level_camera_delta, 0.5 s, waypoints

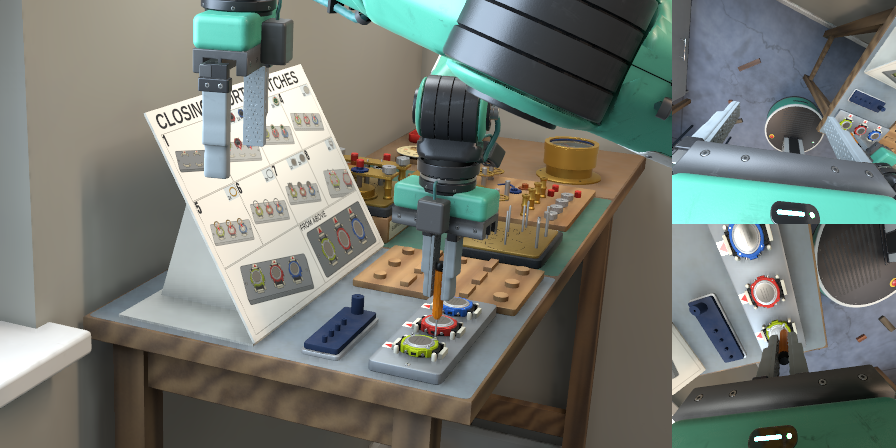R 138 453 1202, 0 100 0, 88 0 -48, 11. L -77 236 956, 0 100 0, 19 0 98, 110. Base. Camera 545, 1 30 95, 100 -4 0

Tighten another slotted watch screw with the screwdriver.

R499496500500529500489 L500500500 B500500500
